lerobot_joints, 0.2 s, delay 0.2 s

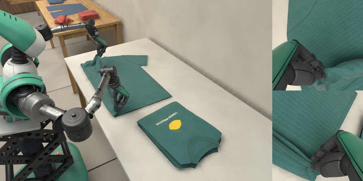R joints 106 67 -87 120 79 -84 54, 476 -220 56, -35 0 -94, 94 -1 -35, 0, tips 14 40 125, 21 53 126, 3 51 125, -12 47 122, -28 49 109. L joints 114 58 -88 95 86 -86 37, 561 267 112, -36 0 -93, -93 0 36, 0, tips 15 -40 126, 22 -53 126, 3 -50 125, -12 -47 122, -27 -49 110. Torso joints 147. Base. Camera 179 -1044 793, 36 71 -60, 88 -47 -4
{"right_j1.pos": 105.9, "right_j2.pos": 66.8, "right_j3.pos": -87.1, "right_j4.pos": 119.6, "right_j5.pos": 79.0, "right_j6.pos": -83.5, "right_j7.pos": 53.9, "right_grip.pos": 0, "right_thumb_x.pos": 14.4, "right_thumb_y.pos": 40.2, "right_thumb_z.pos": 125.0, "right_index_x.pos": 20.8, "right_index_y.pos": 52.8, "right_index_z.pos": 126.4, "right_middle_x.pos": 2.7, "right_middle_y.pos": 51.1, "right_middle_z.pos": 125.2, "right_ring_x.pos": -12.4, "right_ring_y.pos": 47.4, "right_ring_z.pos": 122.0, "right_little_x.pos": -27.7, "right_little_y.pos": 48.8, "right_little_z.pos": 109.3, "left_j1.pos": 113.6, "left_j2.pos": 58.3, "left_j3.pos": -88.5, "left_j4.pos": 95.1, "left_j5.pos": 85.9, "left_j6.pos": -86.1, "left_j7.pos": 36.8, "left_grip.pos": 0, "left_thumb_x.pos": 15.4, "left_thumb_y.pos": -39.6, "left_thumb_z.pos": 125.7, "left_index_x.pos": 22.1, "left_index_y.pos": -52.7, "left_index_z.pos": 126.4, "left_middle_x.pos": 2.9, "left_middle_y.pos": -49.8, "left_middle_z.pos": 124.8, "left_ring_x.pos": -12.4, "left_ring_y.pos": -47.2, "left_ring_z.pos": 121.9, "left_little_x.pos": -27.2, "left_little_y.pos": -49.2, "left_little_z.pos": 109.6, "t1.pos": 146.7, "forward.pos": 0.0, "left.pos": 0.0, "turn_left.pos": 0.0}

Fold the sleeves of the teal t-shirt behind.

{"right_j1.pos": 104.7, "right_j2.pos": 58.1, "right_j3.pos": -87.2, "right_j4.pos": 104.8, "right_j5.pos": 88.9, "right_j6.pos": -91.1, "right_j7.pos": 47.3, "right_grip.pos": 0, "right_thumb_x.pos": 19.3, "right_thumb_y.pos": 77.9, "right_thumb_z.pos": 104.8, "right_index_x.pos": 19.1, "right_index_y.pos": 29.3, "right_index_z.pos": 115.2, "right_middle_x.pos": 4.6, "right_middle_y.pos": 41.1, "right_middle_z.pos": 120.1, "right_ring_x.pos": -12.4, "right_ring_y.pos": 47.4, "right_ring_z.pos": 122.0, "right_little_x.pos": -27.5, "right_little_y.pos": 49.3, "right_little_z.pos": 109.3, "left_j1.pos": 110.0, "left_j2.pos": 46.0, "left_j3.pos": -90.1, "left_j4.pos": 74.5, "left_j5.pos": 90.6, "left_j6.pos": -92.2, "left_j7.pos": 28.3, "left_grip.pos": 0, "left_thumb_x.pos": 20.0, "left_thumb_y.pos": -79.1, "left_thumb_z.pos": 105.1, "left_index_x.pos": 18.6, "left_index_y.pos": -30.0, "left_index_z.pos": 116.0, "left_middle_x.pos": 4.6, "left_middle_y.pos": -40.8, "left_middle_z.pos": 119.8, "left_ring_x.pos": -12.4, "left_ring_y.pos": -47.2, "left_ring_z.pos": 121.9, "left_little_x.pos": -27.1, "left_little_y.pos": -49.2, "left_little_z.pos": 109.6, "t1.pos": 146.7, "forward.pos": 0.1, "left.pos": 0.0, "turn_left.pos": 0.0}
